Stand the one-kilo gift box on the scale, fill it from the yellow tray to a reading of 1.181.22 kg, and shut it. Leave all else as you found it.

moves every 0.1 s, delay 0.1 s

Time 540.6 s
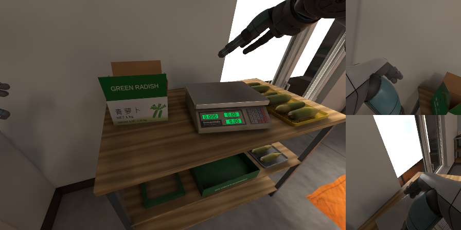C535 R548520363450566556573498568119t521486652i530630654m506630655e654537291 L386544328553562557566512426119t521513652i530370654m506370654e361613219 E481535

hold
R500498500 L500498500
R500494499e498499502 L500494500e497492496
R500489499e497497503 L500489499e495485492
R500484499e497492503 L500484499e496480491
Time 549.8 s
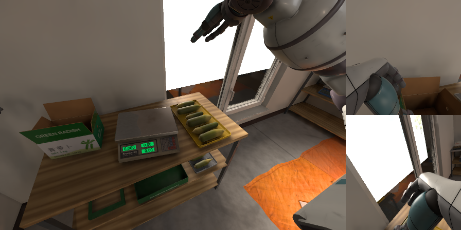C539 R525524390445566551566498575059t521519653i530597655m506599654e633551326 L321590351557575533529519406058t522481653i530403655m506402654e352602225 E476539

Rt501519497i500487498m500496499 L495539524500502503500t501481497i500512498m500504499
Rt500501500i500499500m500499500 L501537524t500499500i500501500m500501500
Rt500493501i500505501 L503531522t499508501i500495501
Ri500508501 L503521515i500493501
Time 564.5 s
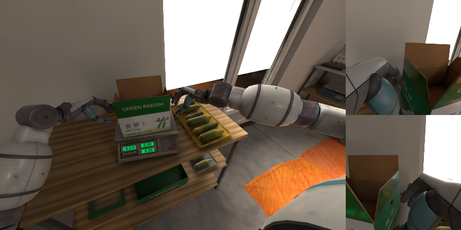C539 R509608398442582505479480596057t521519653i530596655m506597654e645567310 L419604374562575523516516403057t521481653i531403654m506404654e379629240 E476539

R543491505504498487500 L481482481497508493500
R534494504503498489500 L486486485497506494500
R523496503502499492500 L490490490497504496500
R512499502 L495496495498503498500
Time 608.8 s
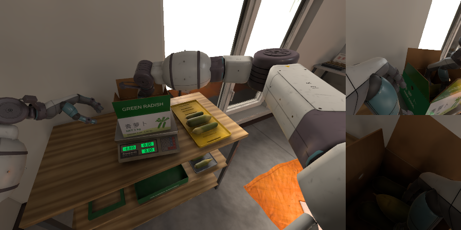C539 R463618393506597475477526594045t522525653i530590655m505590654e578542355 L413597367570570513507511401057t521481653i530404655m506404654e374625238 E476539

Rt500506499i500495499m500497499
R501500500t500499500i501500500m499500500
Ri500501500m500501500
Ri500501500m500501500
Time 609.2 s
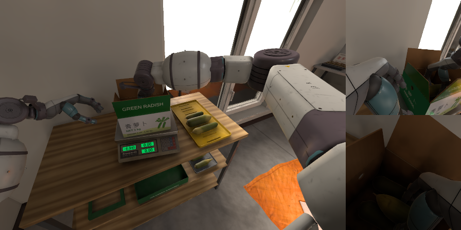C539 R463618393506597475477526594049t522523653i530592655m505591655e578542355 L413597367570570513507511401057t521481653i530404655m506404654e374625238 E476539

Rt500499500i500501500m500501500
Rt500498500i500502500m500502500
Rt500497500i500503500m500503500
Rt500498500i500503500
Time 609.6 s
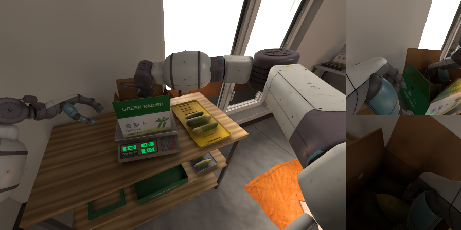C539 R463618393506597475477526594053t522521653i530595655m505594655e578543355 L413597367570570513507511401057t521481653i530404655m506404654e374625238 E476539

hold
hold
R500496500i500499500m500499499
R500490500
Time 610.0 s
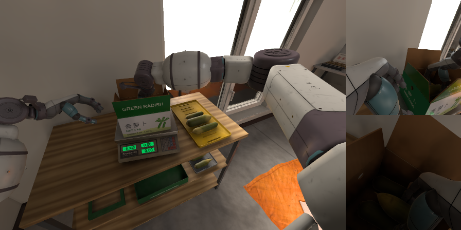C539 R463617393506597475477526594056t522520653i530596655m505596655e578542355 L413597367570570513507511401057t521481653i530404655m506404654e374625238 E476539

R500480500
R500470499
R499459500e500480499
R499451501m500501500e498476499
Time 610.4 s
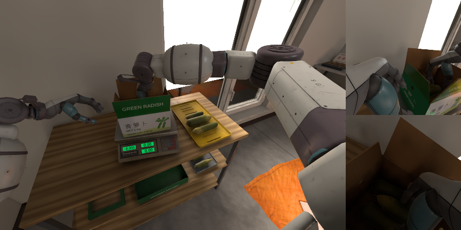C539 R463605394506597475477526594055t522520653i530595655m505595654e579537355 L413597367570570513507511401057t521481653i530404655m506404654e374625238 E476539

R500448501e499475498
R502450500m500501501e501477497
R508455501501500500500
R514462503503499501500
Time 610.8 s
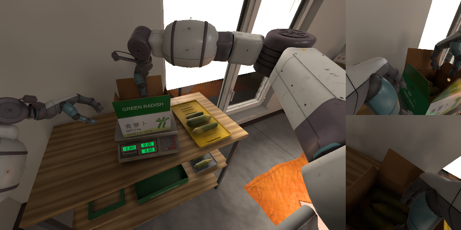C539 R464585394506597476477525594055t522520653i530595655m505596655e580528354 L413597367570570513507511401057t521481653i530404655m506404654e374625238 E476539

R523472504504499501500
R531481504505498502500
R539490504507498502500e542500486
R546498505508497503500e551504481
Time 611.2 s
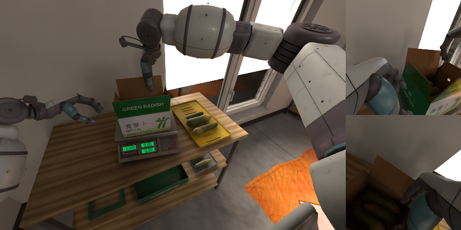C539 R476576396504599484474516595055t522520653i530595655m505596655e593526349 L413597367570570513507511401057t521481653i530404655m506404654e374625238 E476539

R550505505509497503500e553510478
R551510505509497503500e556515474
R550517505508497503500e553517472
R548520504508497503500e550518470
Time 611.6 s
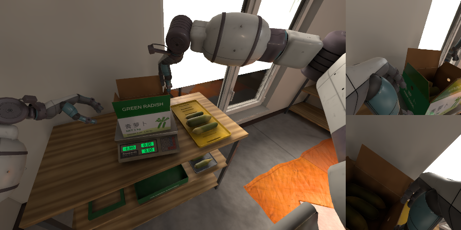C539 R497580398499600497469502595055t522520653i530595655m505596655e616532339 L413597367570570513507511401057t521481653i530404655m506404654e374625238 E476539

R545524503508497503500e547518468
R543528502508497503500
R541532501507498503500
R540537500507498503500
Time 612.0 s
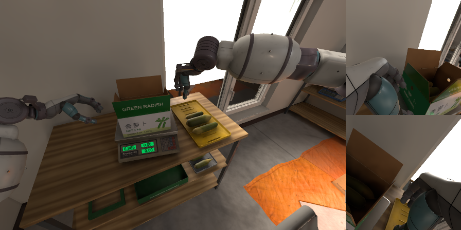C539 R515591400495599509465490593055t522520653i530595655m505596655e634540325 L412597367570570513507511401057t521481653i530404655m506404654e374625238 E476539

R539539500507498502500
R538539500506498502500
R538539500506498503500
R538539500507497503500
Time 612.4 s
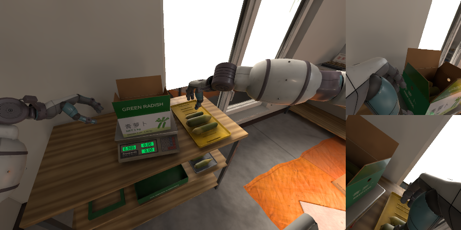C539 R531607400491598518463480591055t522520653i530595655m505596655e647546310 L412597367570570513507511401057t521481653i530404655m506404654e374625238 E476539

R538539500507497502500
R537538500506498502500
R533535500506499503500
R529531500505498502500
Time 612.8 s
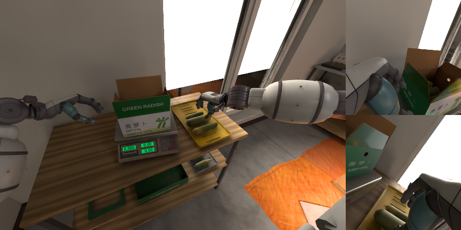C539 R546623400487595527461470587055t522520653i530595655m505596655e654548299 L412597367570570513507511401057t521481653i530404655m506404654e374625238 E476539

R523525500504498501500
R518519500503499501500
R513513500502500501500
R508508500502500501500
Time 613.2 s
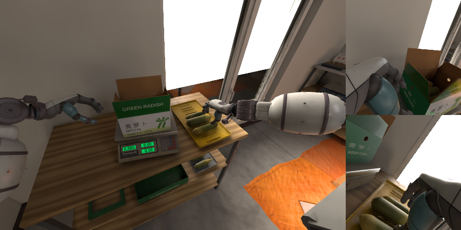C539 R554631400485594531460465585055t522520653i530595655m505596655e657548294 L412597367570570513507511401057t521481653i530404655m506404654e374625238 E476539

R503504500
hold
hold
hold
R500504501t500501500i500498500m501498500
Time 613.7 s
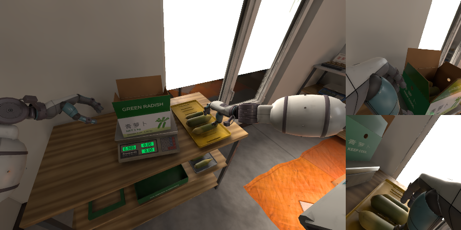C539 R555633400485593532460464584055t522520653i530595655m505596655e657548293 L412597367570570513507511401057t521481653i530404655m506404654e374625238 E476539

R499511502t500504500i500496500m501495500
R498521503t500503500i500498500m500499500
R497528505500501500500t500509499i500494499m500497499
R496533505t500501500i500498500m500498500
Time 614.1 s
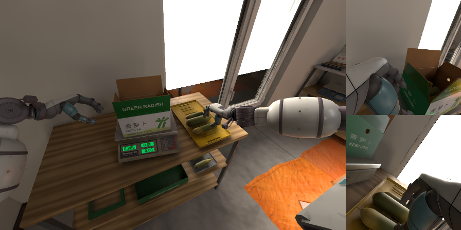C539 R554640402485593532460464585048t522524653i530591655m506593655e655550297 L412597367570570513507511401057t521481653i530404655m506404654e374625238 E476539

R496532506t500502500i500497500m500498500
R497528505t500499500i500501500e490506516
R498522505i500501500
R498515505t500499500
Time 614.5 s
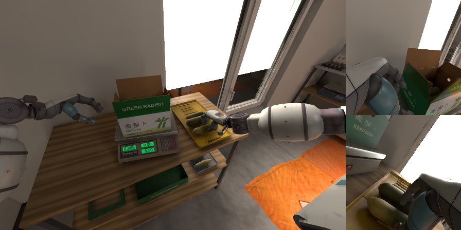C539 R553652404485593533461464585045t522526653i530590654m506591655e651553303 L413597366570570512507510401057t521481653i530404655m506404654e374625238 E476539

R498512503
R499509502
R499506502t500500501
hold
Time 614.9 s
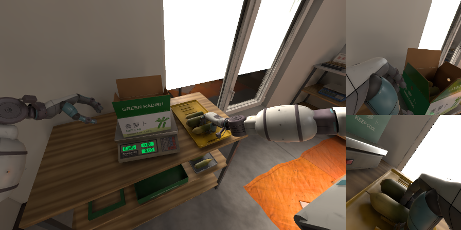C539 R553655405485593533461464585046t522525653i530590655m506591655e649554306 L413597367570570513507511401057t521481653i530404655m506404654e374625238 E476539

hold
hold
hold
Rt500500499i500497500m500496500
Rt500500499i500493500m500493500
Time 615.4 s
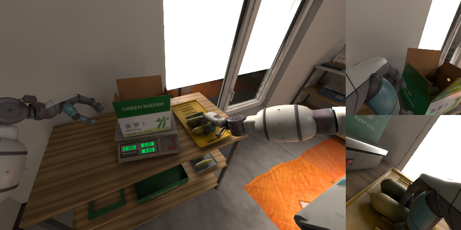C539 R553655405485594532461465585044t521526653i530590655m506590655e649554306 L413597367570570513507511401057t521481653i530404655m506404654e374625238 E476539

Rt500499500i500490500m500490500
Ri500489500m500490500
Rt500503500i500499499m500500499
Rt501512498i500497498m500501498
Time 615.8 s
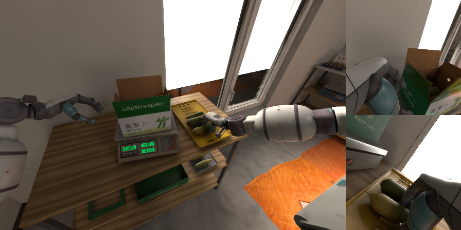C539 R553655405485593533461464585038t521524653i530583655m506582655e649554306 L413597367570570513507511401057t521481653i530404655m506404654e374625238 E476539

Rt502519496i500493497m500499498
Rt502518496i499489497m500495498
Rt501517497i499487497m500493498
hold
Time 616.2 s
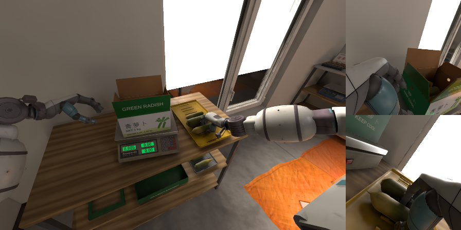C539 R553656405485593533461464585036t521528652i530585654m506584654e649554306 L413597367570570513507511401057t521481653i530404655m506404654e374625238 E476539

hold
R500501501
hold
R500498501
R500493500
R500483500
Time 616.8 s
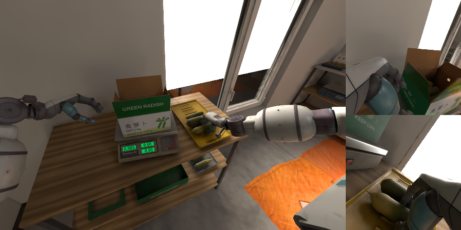C539 R553655405485593532461464585036t521528653i529584654m506584654e650554306 L413597366570570513507511401057t521481653i530404655m506404654e374625238 E476539

R499471500
R497461499499501500500
R494457498498501499500
R488453498497501499500
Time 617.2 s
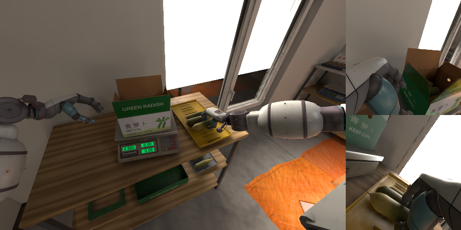C539 R552643405486594532461465585036t521527653i529584654m506584654e652550301 L413597367570570513507511401057t521481653i530404655m506404654e374625238 E476539

R482451499496501499500
R478450498495501498500
R476449497494501498500
R476448497494501498500e493489512
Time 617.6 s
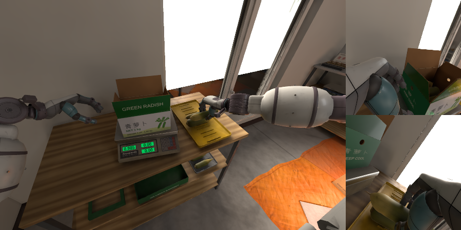C539 R544622404488596526462471588036t521527653i529584654m506584654e652548302 L413597367570570513507511401057t521481653i530404655m506404654e374625238 E476539

R476447497494501498500
R477447498494501498500
R477449497494501498500
R476449498494502498500
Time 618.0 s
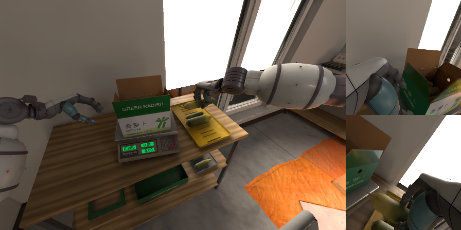C539 R535601403491598518463480591036t521527653i529584654m506584654e647543309 L413597367570570513507511401057t521481653i530404655m506404654e374625238 E476539

R474450497494502498500e480482524
R472455497493502497500
R469460496493502497500
R465467495492502497500
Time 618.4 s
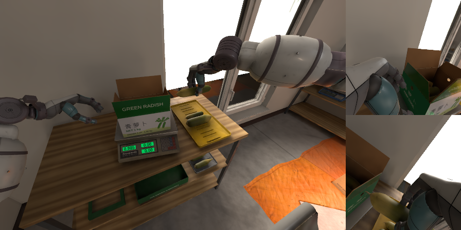C539 R524581401495599509465490593036t521527653i529584654m506584654e638536321 L412597367570570513507511401057t521481653i530404655m506404654e374625238 E476539

R462472495491502497500
R459478494490502496500e459477532
R456485492489502496500e456477531
R452491491488503496500t501518496i500489497m500495499e451479531
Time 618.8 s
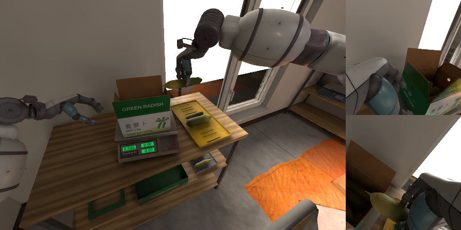C539 R508571398499600495467504594036t521527653i529584654m506584654e621527334 L413597367570570513507511401057t521481653i530404655m506404654e374625238 E476539

R448498490487503495500e446483531
R446501490487503495500e442485529
R446504490487503495500e441489526
R449504491488503496500e443492522
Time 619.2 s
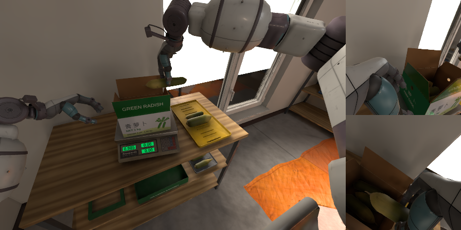C539 R486570393505597476472525593036t520528653i530584654m505584655e597521346 L413597367570570513507511401057t521481653i530404655m506404654e374625238 E476539

R455504491490502496500e449494517
R463503492492502497500e457496512
R471502494493502498500e464498509
R479502496495501499500e474499506
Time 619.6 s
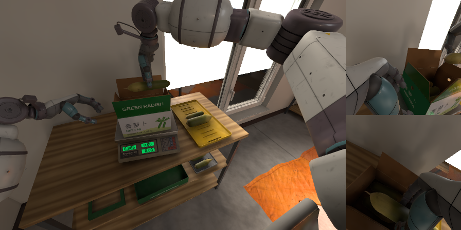C539 R468571389509592462477540589036t520528653i530584654m505584655e579519352 L413597367570570513507511401057t521481653i530404655m506404654e375625238 E476539

R487502497497501499500
R493500498
hold
R500499500
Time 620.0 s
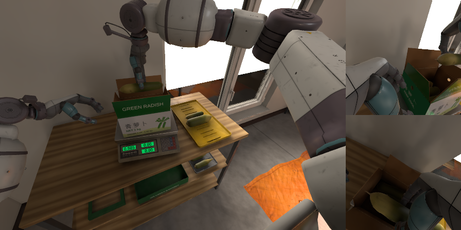C539 R463572388510590458479543588036t520528653i530584654m505584655e574519353 L413597367570570513507511401057t521481653i530404655m506404654e374625238 E476539

R501499500499500500500
R500499500
hold
R500502500
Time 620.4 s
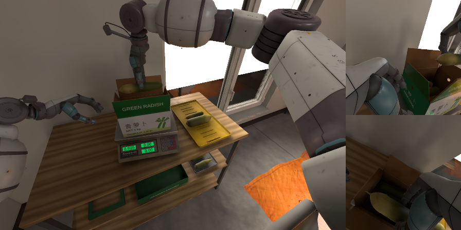C539 R463572388510590457479544587036t520528653i530584654m505584655e574519353 L413597367570570513507511401057t521481653i530404655m506404654e374625238 E476539

R500507500
R500516500
R500527499
R501536499e503514502
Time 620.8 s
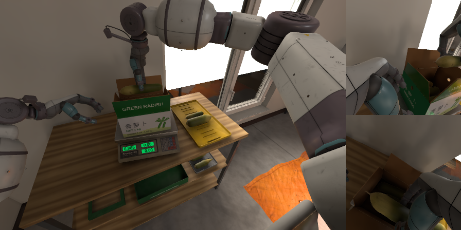C539 R463577388510590457479544587036t520528653i530584654m505584655e574522354 L413597367570570513507511401057t521481653i530404655m506404654e374625238 E476539

R501540499e503515502
R500538499e502515502
R500535499e501516502
R500529499e500514502
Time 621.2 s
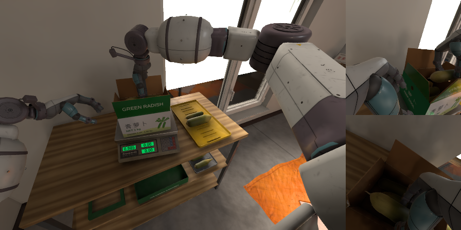C539 R463593387510590457479544587036t520528653i530584654m505584655e575529355 L413597367570570513507511401057t521481653i530404655m506404654e374625238 E476539

R500523499e501510501
R501517499500499500500
R500509500
R500504500t503518496m501494498
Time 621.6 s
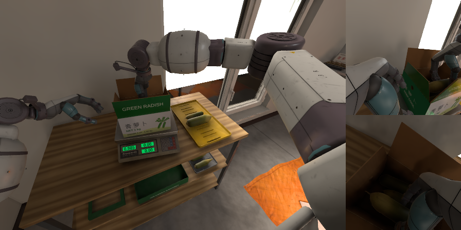C539 R463602387511590457478544587036t520528653i530584654m505584655e575532355 L413597367570570513507511401057t521481653i530404655m506404654e374625238 E476539

R500502499
hold
hold
hold
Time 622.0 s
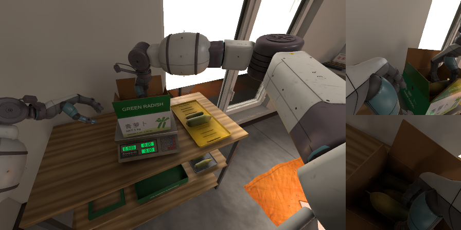C539 R463603387511590457478544587036t521528653i530584654m506584655e575533355 L413597367570570513507511401057t521481653i530404655m506404654e374625238 E476539

R500501500
R500502500
R500504500
R500504500
R500505500
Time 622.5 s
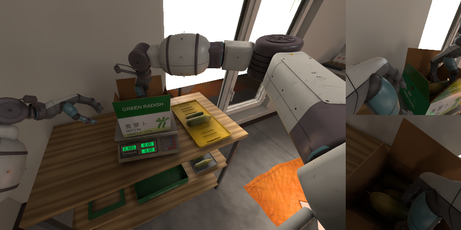C539 R463605387511590457478544587036t521528653i530584654m506584655e575534356 L413597367570570513507511401057t521481653i530404655m506404654e374625238 E476539

R500505500
R500505500
R500505500
R500505500
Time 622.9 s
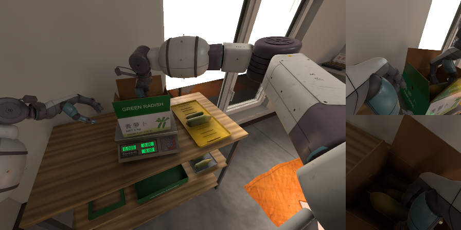C539 R463607387511590457478544587036t521528653i530584654m506584655e575535356 L413597367570570513507511401057t521481653i530404655m506404654e374625238 E476539

R500505500
R500505500
R500505500
R500505500
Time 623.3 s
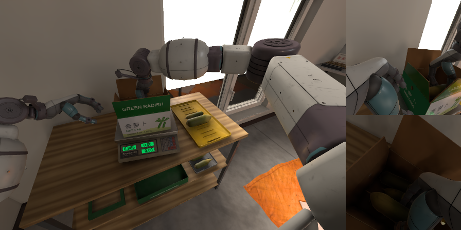C539 R463609387511590457478544587036t521528653i530584654m506584655e575536356 L413597367570570513507511401057t521481653i530404655m506404654e374625238 E476539

R500505500
R500506500
R500506500
R500505500e499499500
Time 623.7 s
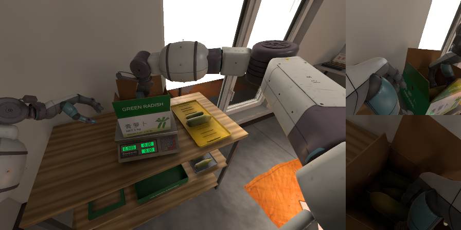C539 R463612387511590457478544587036t521528653i530584654m506584655e574538356 L413597367570570513507511401057t521481653i530404655m506404654e374625238 E476539

R500504500
R500504500
R500506500
R500505501
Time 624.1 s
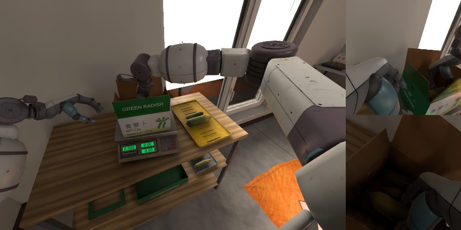C539 R463615387511590457478544587036t521528653i530584654m506584655e574538356 L412597367570570513507511401057t521481653i530404655m506404654e374625238 E476539

R500504501
R500505500
R500499500
R500499499
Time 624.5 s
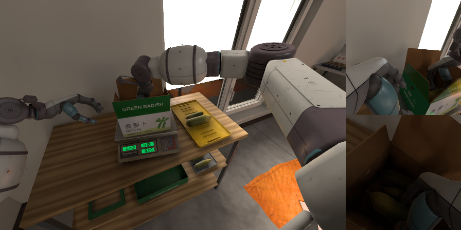C539 R463616388511590457478544587036t522528653i530584654m506583654e574539356 L412597367570570513507511401057t521481653i530404655m506404654e374625238 E476539

hold
hold
hold
hold
